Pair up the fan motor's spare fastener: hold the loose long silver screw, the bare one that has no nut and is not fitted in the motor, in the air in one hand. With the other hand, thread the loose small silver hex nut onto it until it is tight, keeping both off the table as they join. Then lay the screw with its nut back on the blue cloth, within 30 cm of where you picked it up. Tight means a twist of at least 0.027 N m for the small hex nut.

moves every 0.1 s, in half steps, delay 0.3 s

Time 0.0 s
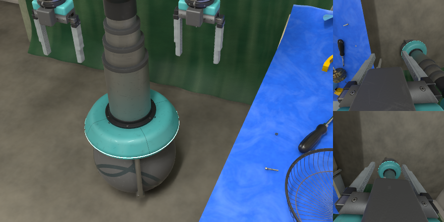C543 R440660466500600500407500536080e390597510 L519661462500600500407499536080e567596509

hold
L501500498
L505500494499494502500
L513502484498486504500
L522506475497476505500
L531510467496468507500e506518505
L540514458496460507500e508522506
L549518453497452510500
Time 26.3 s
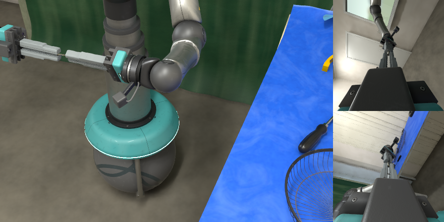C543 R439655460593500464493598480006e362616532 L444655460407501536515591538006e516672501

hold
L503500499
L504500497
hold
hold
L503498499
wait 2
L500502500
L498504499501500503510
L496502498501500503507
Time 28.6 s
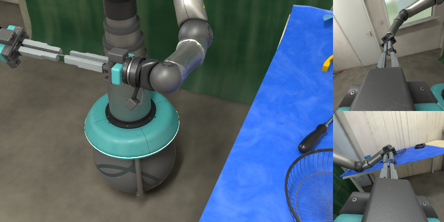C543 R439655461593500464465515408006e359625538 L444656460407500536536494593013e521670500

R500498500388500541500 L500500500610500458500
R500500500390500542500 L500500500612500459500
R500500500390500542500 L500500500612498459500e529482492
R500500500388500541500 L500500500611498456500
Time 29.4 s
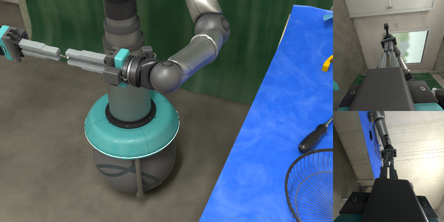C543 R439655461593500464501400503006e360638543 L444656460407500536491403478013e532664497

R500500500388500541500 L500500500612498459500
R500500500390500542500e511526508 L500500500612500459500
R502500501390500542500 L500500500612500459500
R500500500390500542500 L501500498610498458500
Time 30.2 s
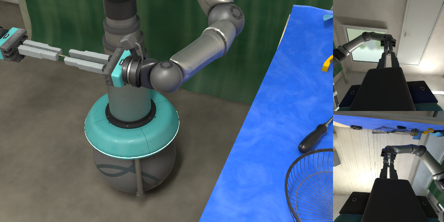C543 R439655461593500464535520591006e365651547 L444655460407500536467540415013e540654493

R501500498475500509500 L501500498525500491500
L500500500
R500500500 L500502500500500500500
hold
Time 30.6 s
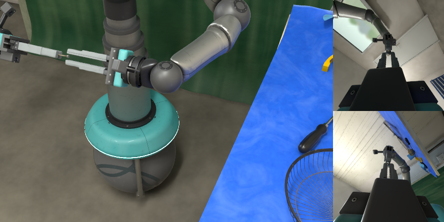C543 R439655461593500464527567569006e367654548 L444655460407500536479581446013e542650492

L499500502
hold
hold
L500500500500500500487
hold
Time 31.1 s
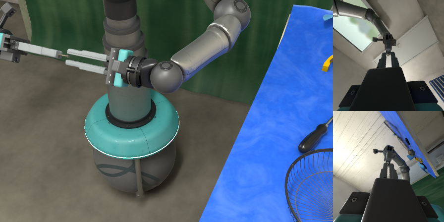C543 R439655460593500464527567569006e367654548 L444655460407500536479581446013e542650492

hold
hold
R500500500508500497500 L500500500492500503500
R500500500545500483500 L500500500455500517500
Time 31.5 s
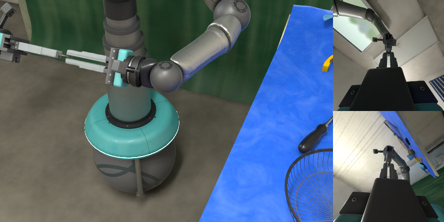C543 R439655460593500464527567569006e367654548 L444655460407500536479581446007e542650492

R500500500586500468500 L500500500414500532500
R500500500607500459500 L497502501393500541500
R500500500611500456500 L497500501388502541500
R502502501613500457500e484468492 L499500502388502541500
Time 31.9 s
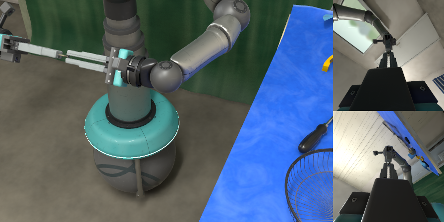C543 R439655460593500464532548582006e365652547 L444655460407500536473565429006e541653493

R502500501612498459500 L499500502388502541500
R500500500612500459500 L497500501387502543500e482522509
R500502500610500458500 L497500501387500543500
R502500501610500458500 L499500502389500544500
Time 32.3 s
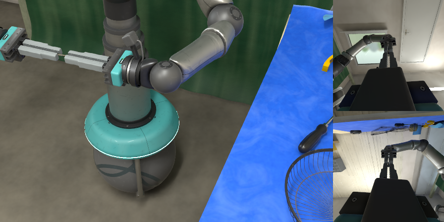C543 R439655461593500464534464587006e362646546 L444656460407500536464485408006e537658495

R502500501613500457500e490466488 L499500502387502543500
R501500498612500459500 L497500501388502541500
R501500498610500458500 L497500501390500542500
R502500501610500458500 L497502501390500542500
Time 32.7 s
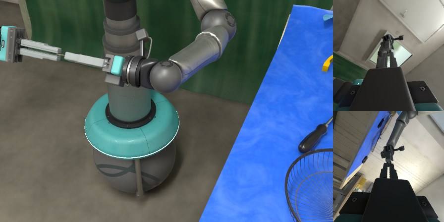C543 R439655461593500464511405530006e360639544 L444656460407500536482414452006e532663497

R502500501612500459500 L497502501387500543500e478514507
R501498498613500457500 L497500501387500543500
R503498499611500456500 L500500500388500541500
R502498501610500458500e499466484 L497502501388500541500
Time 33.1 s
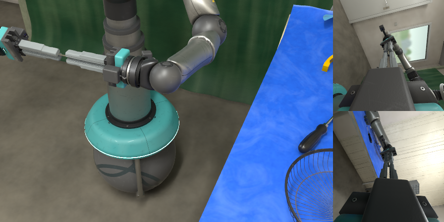C543 R439655461593500464481414452006e359633541 L444656460407500536512405530006e527667499

R502498501610498458500 L497502501388502541500
R502500501611498456500 L497502501388502541500
R503500499610500458500 L497500501388500541500
R501500498612500459500 L497500501387500543500
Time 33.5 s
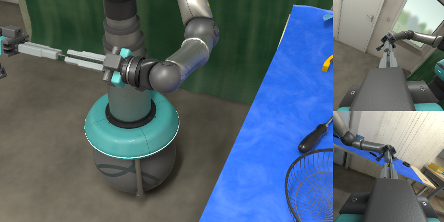C543 R439655461593500463464485408006e359626538 L443656460407500536534464587006e522670500

R502500501612498459500 L499500502389500544500
R502500501611500456500e510466480 L497500501389502544500
R502500501604500462500 L497500501396502540500e487502502
R503500499565500475500 L498500499432500526500
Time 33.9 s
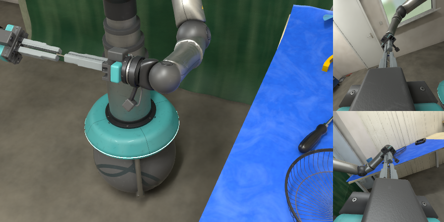C543 R439655460593500464473566430006e360621535 L443656460407500536532548582006e517672501

R503502499525500491500 L500502500475500509510
L499498502495500502507
hold
hold
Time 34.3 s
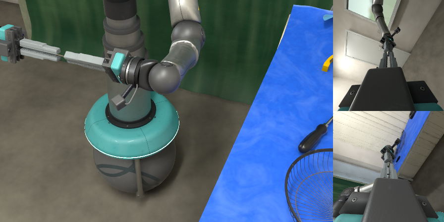C543 R439655460593500463492598480006e361617533 L443656460407500536515591539007e515673502

R500502500492500503500 L501500498508500497500
R500500500455498517500 L500498500545500483500
R500500500415500533500 L500498500587500467500
R500500500394500539500 L500500500607500459500
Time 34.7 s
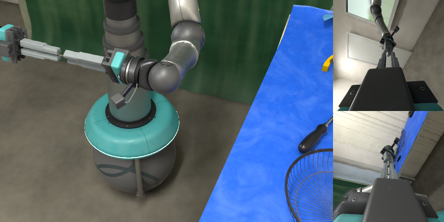C543 R439655460593500464492598480006e361617533 L443656460407500536515591538013e515673502

R499500502390500542500e493528517 L500500500610498458500
R498500499387500543500 L500500500613498457500
R500498500387500543500 L500500500613500457500
R500502500390500542500e497524510 L500500500612500459500
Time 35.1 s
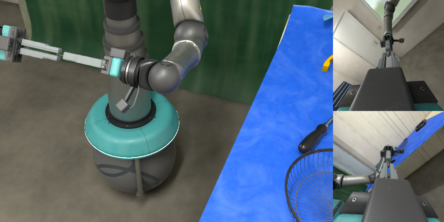C543 R439655461593500464473564428006e360622536 L443656460407500536532547583013e519671501

R500500500390500542500 L501500498610500458500
R502498501390500542500 L500500500610500458500
R500498500390500542500 L500498500612500459500
R500502500388500541500 L500498500613498457500
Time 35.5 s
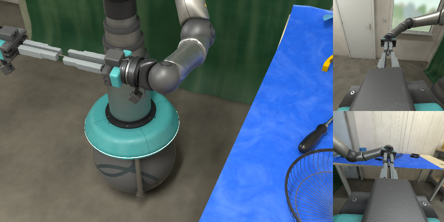C543 R439655460593500464465482408006e359628539 L443656460407500536533462586013e524670500

R500502500388500541500 L501500498611500456500
R500500500390500542500 L500500500612500459500e527478492
R500500500390500542500 L501500498612498459500
R500500500390500542500 L503500499610498458500
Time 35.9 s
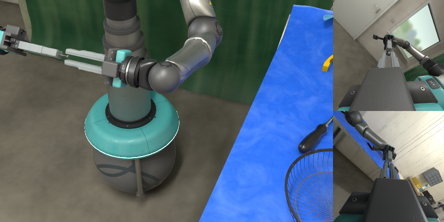C543 R439655461593500464482413454006e359635542 L443656460407500536511405528013e528667498

R500500500388500541500e506526510 L500500500610500458500
R500498500388500541500 L500500500612500459500
R500500500390500542500 L501500498613498457500
R500500500390500542500 L500500500612498459500
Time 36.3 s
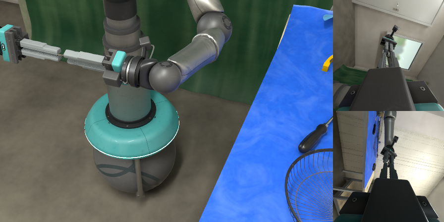C543 R439655461593500464513406532006e361641544 L443656460407500536481415450013e534662496

R502500501390500542500 L500498500612498459500
R500500500390500542500e512526506 L501500498612500459500
R500500500390500542500 L501500498612500459500
R501500498388500541500 L500500500610498458500
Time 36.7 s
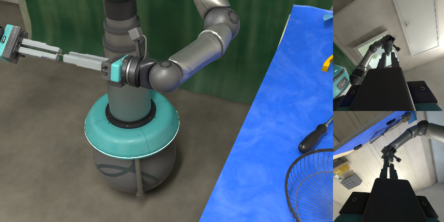C543 R439655461593500464534466588006e363648546 L443656460407500536464487407013e538657495

R501500498396500540500 L502500501604498462500e519470490
R500500500434500527500 L502500501567500476500
L501500498525500491500
hold
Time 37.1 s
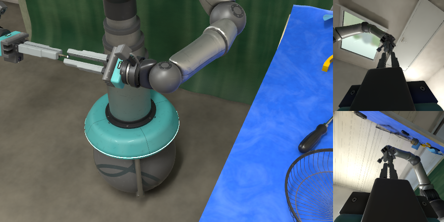C543 R439655460593500464531550581006e367654548 L443655460407500536473567431013e541652492

R500500500500500500500
R500500500
L500500500499500502487
hold
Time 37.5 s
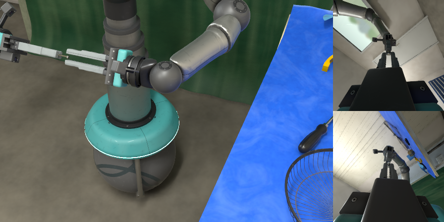C543 R439655460593500464527567569006e367654548 L443655460407500536479581446013e542651492

L500500500500500500500
hold
R500500500508500497500 L500500500492500503500
R500500500545500483500 L500500500453500516500
R500500500586500466500e485474494 L497498501414500532500
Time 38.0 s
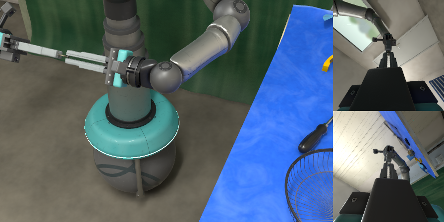C543 R439655461593500464527567569006e367654548 L443656460407500536479581446006e541651492

R500500500607500459500 L497498501394502539500
R502500501612500459500 L499500502388502541500
R502500501610500458500 L499500502387502543500
R501500503611500456500 L498500504389502544500
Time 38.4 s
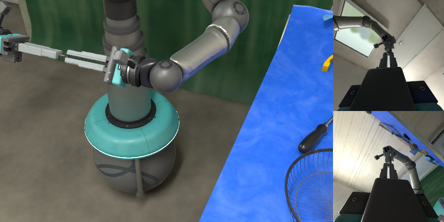C543 R439655460593500464535528589006e364650547 L443655460407500536469548418006e540654493

R500500500611498456500 L497500501390502542500
R502500501610498458500e489466487 L499500502390500542500
R502500501612500459500 L499502502387500543500
R502500501612500459500 L498502504387502543500e480520508
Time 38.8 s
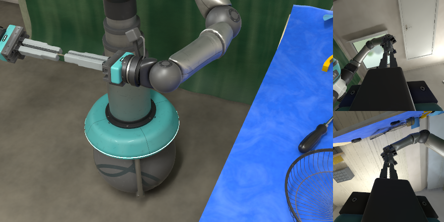C543 R439655461593500463530444577006e362645545 L443655460407500536466463413006e535660496

R501500498610500458500 L497502501388502541500
R501500498610500458500 L497502501390500542500
R502500501613500457500 L497502501387502543500
R502498501612500459500e496466487 L497502501388502541500
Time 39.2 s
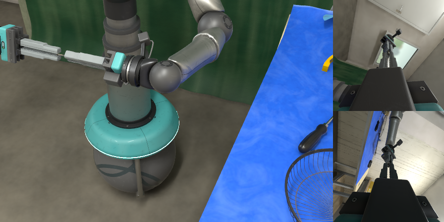C543 R439655461593500464504401510006e360638543 L443656461407500536488405470006e531664498

R501498498613500457500 L497500501388500541500
R503498499610498458500 L497500501390500542500
R503500499610500458500e500466482 L497502501388502541500
R501500498612500459500 L497502501387502543500e480510503
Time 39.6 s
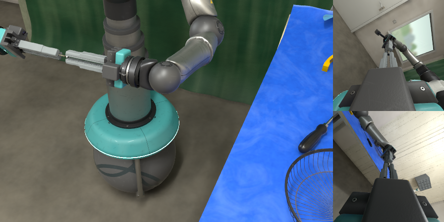C543 R439655461593500463475428435006e359631541 L443656460407500536519415549006e525668500

R501500498610500458500 L497500501387500543500
R503500499610500458500 L497500501387500543500
R501500498613500457500 L497502501388502541500
R503500499613500457500 L497500501390502542500
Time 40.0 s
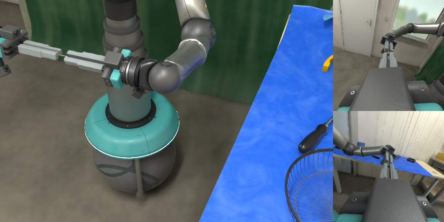C543 R439655461593500464464507407006e359625537 L443656460407500536536485592006e521671501

R503498499610500458500 L498500499387500543500
R503500499602500461500 L497500501396500540500
R503498499566500473500e507480486 L497500501433500524500
R503498499525500491500 L497500501475500509510e501498498
